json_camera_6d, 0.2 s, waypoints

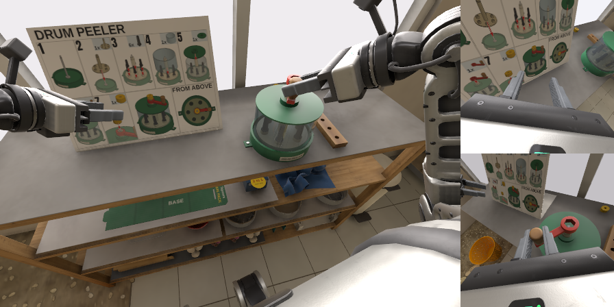R 122 -130 381, -66 0 75, 60 -60 53, 22. L -266 -91 421, 38 -17 91, 89 35 -31, 52. Base. Head -23 49. Camera 415, 0 -65 -76
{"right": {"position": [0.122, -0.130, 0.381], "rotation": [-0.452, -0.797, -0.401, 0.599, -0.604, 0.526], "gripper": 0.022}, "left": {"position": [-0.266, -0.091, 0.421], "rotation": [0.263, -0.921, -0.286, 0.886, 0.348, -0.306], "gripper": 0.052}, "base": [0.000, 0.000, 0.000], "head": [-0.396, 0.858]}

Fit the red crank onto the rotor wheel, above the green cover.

{"right": {"position": [0.123, -0.122, 0.391], "rotation": [-0.451, -0.794, -0.407, 0.599, -0.608, 0.521], "gripper": 0.012}, "left": {"position": [-0.266, -0.091, 0.421], "rotation": [0.263, -0.921, -0.286, 0.886, 0.348, -0.306], "gripper": 0.052}, "base": [0.000, 0.000, 0.000], "head": [-0.396, 0.858]}
